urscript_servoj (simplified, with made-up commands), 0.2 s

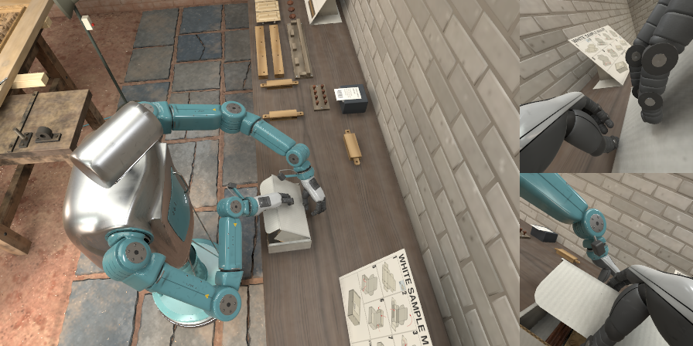R joints 50 22 -67 122 1 -85 78, 471 5 980, 30 28 -91, 95 1 31, 91, tips 16 -17 121, 21 90 125, 5 88 125. L joints 77 16 -84 58 98 -41 -12, 595 0 914, -13 -24 -96, -68 73 -9, 17, tips 16 -30 125, 21 -63 125, 4 -62 125. Torso joints 336. Base. Camera 419 -565 2058, 0 55 -83, 99 -9 -6
right: servoj([0.8704, 0.3760, -1.1766, 2.1282, 0.0262, -1.4829, 1.3632])
right: rq_move(14)
right: set_thumb([0.016, -0.017, 0.121])
right: set_index([0.021, 0.090, 0.125])
right: set_middle([0.005, 0.088, 0.125])
left: servoj([1.3458, 0.2780, -1.4730, 1.0122, 1.7027, -0.7164, -0.2120])
left: rq_move(210)
left: set_thumb([0.016, -0.030, 0.125])
left: set_index([0.021, -0.063, 0.125])
left: set_middle([0.004, -0.062, 0.125])
set_torso([0.336])
set_base([0.000, 0.000, 0.0000])

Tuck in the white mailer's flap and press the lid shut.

right: servoj([0.8857, 0.3713, -1.1948, 2.2462, 0.0041, -1.5997, 1.3789])
right: rq_move(31)
right: set_thumb([0.015, -0.005, 0.124])
right: set_index([0.021, 0.088, 0.126])
right: set_middle([0.005, 0.091, 0.125])
left: servoj([1.3469, 0.2799, -1.4747, 1.0166, 1.6998, -0.7143, -0.2066])
left: rq_move(207)
left: set_thumb([0.017, -0.030, 0.124])
left: set_middle([0.004, -0.063, 0.125])
set_base([0.000, 0.000, -0.0001])
